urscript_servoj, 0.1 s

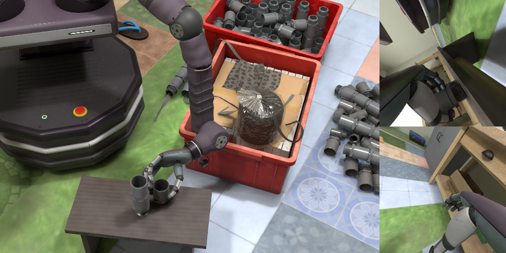R joints 6 38 -12 90 -3 12 -17, 686 -397 560, 0 0 -100, 100 0 0, 114, tips 15 -24 137, 21 109 141, 4 109 141, -13 110 136, -28 111 118. L joints 44 93 -7 63 -114 -78 -71, 599 265 250, 85 -49 -19, 50 86 0, 43, tips 15 -10 140, 21 -67 141, 4 -68 140, -12 -67 136, -28 -68 121. Torso joints 199. Camera 1445 136 1496, -65 17 -74, 23 97 2
servoj([0.1113, 0.6598, -0.2010, 1.5636, -0.0465, 0.2162, -0.3022]) # right
rq_move(0) # right
set_thumb([0.015, -0.024, 0.137]) # right
set_index([0.021, 0.109, 0.141]) # right
set_middle([0.004, 0.109, 0.141]) # right
set_ring([-0.013, 0.110, 0.136]) # right
set_little([-0.028, 0.111, 0.118]) # right
servoj([0.7718, 1.6248, -0.1287, 1.0998, -1.9959, -1.3693, -1.2418]) # left
rq_move(159) # left
set_thumb([0.015, -0.010, 0.140]) # left
set_index([0.021, -0.067, 0.141]) # left
set_middle([0.004, -0.068, 0.140]) # left
set_ring([-0.012, -0.067, 0.136]) # left
set_little([-0.028, -0.068, 0.121]) # left
set_torso([0.199])

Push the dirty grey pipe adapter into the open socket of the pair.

servoj([0.7714, 1.6215, -0.1283, 1.1038, -1.9960, -1.3687, -1.2421]) # left
rq_move(198) # left
set_thumb([0.017, -0.041, 0.133]) # left
set_index([0.020, -0.053, 0.136]) # left
set_middle([0.004, -0.060, 0.137]) # left
set_ring([-0.012, -0.064, 0.136]) # left
set_little([-0.028, -0.066, 0.121]) # left
